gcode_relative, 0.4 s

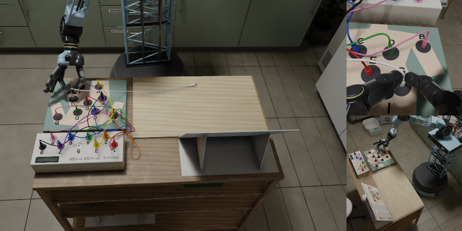R 678 -463 880, 72 -14 -68, -16 -99 4, 1, tips 0 -14 175, 30 100 175, 0 10 178, -30 96 176. Base. Camera 1691 -246 1970, -58 16 -80, 19 98 6

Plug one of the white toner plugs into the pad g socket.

G91 G1 X-0.7 Y0.3 Z-8.9 A0.0 B0.0 C0.0 S0.0
